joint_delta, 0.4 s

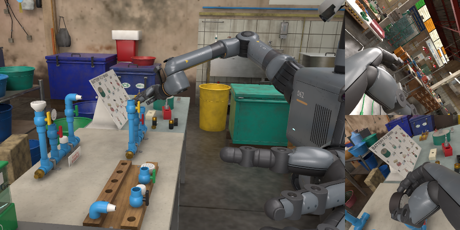R joints 113 98 -122 108 -139 65 -14, 609 -484 174, 83 -7 -55, -12 -99 -6, 35, tips 16 20 124, 26 70 125, 6 74 125, -14 43 56. L joints -8 39 23 135 -13 -59 139, 496 504 344, 100 0 7, 0 -100 1, 96, tips 17 13 122, 29 -106 123, 6 -107 125, -18 -107 121. Torso joints 547. Base. Camera 596 737 479, -11 -95 -29, -99 10 2

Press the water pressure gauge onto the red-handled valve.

R502504501502501500495499t500499500i500502500m500501500r500500500 L500498499500498501501500i500500500m500500500 B500500500
